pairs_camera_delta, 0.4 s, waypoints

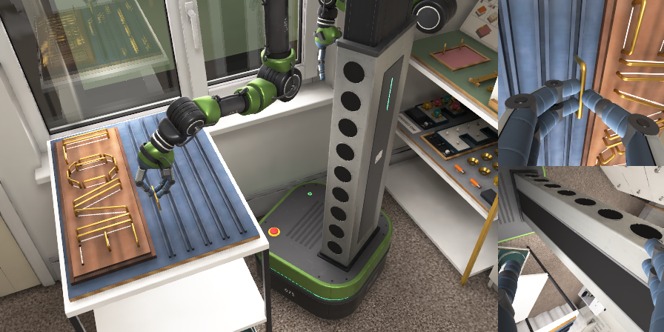R 309 -337 1622, 37 93 0, 69 -27 -67, 126, tips 0 -75 146, 12 74 147, -12 74 147. L -249 65 1251, -15 79 60, -92 12 -38, 0, tips 0 9 145, 12 -8 146, -12 -8 147. Base. Camera 1754, -5 -75 -67

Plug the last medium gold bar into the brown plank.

R: position x=-1 y=+1 z=-1 | L: position x=-137 y=+79 z=-82 grip=-1 thumb thumb_x=+0 thumb_y=-10 thumb_z=-4 index index_x=+0 index_y=+8 index_z=-4 middle middle_x=+0 middle_y=+10 middle_z=-4 | base forward=+0 left=+0 turn_left=+0.0
